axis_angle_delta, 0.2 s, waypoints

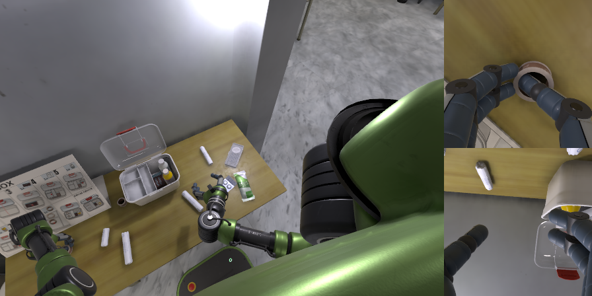R 417 -150 172, 82 -3 -58, -7 99 -14, 63, tips 0 -41 146, 12 40 147, -12 40 147. L 521 457 22, 10 -10 -99, -68 72 -14, 0, tips 0 9 147, 12 -8 148, -12 -9 147. Base. Camera 93 -35 947, 47 -28 -84, -51 -86 0

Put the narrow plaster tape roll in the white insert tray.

right position: 0.0 0.0 0.0; rotation: 1.00 0.05 0.04 0.1; gripper: 6.4; thumb: 0.0 0.0 0.0; index: 0.0 0.0 0.0; middle: 0.0 0.0 0.0
left position: 0.0 -0.1 -0.1; thumb: 0.0 -0.7 -0.4; index: 0.0 0.5 -0.3; middle: 0.0 0.4 -0.3
base: 0.0 0.0 0.0
